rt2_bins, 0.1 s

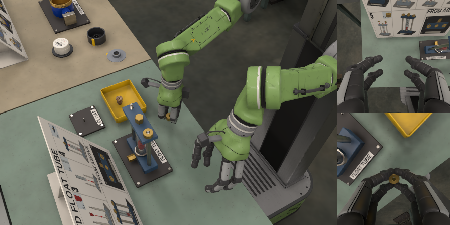R 466 -59 59, 0 1 -100, -69 -72 -1, 0, tips 18 -6 147, 18 7 147, -18 7 147, -18 -7 147. L 537 241 232, 39 4 -92, -8 -99 -8, 50, tips 19 33 146, 18 -33 147, -18 -33 147, -18 33 147. Base. Camera 819 531 962, -31 -53 -79, -88 48 2

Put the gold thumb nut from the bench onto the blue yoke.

0 131 128 142 128 128 136 255 128 128 128 128 128 128 128 128 128 128 128 128 128 128 128 128 128 128 153 128 128 128 128 128 128 128 128 128 128 128 128 128 128 128
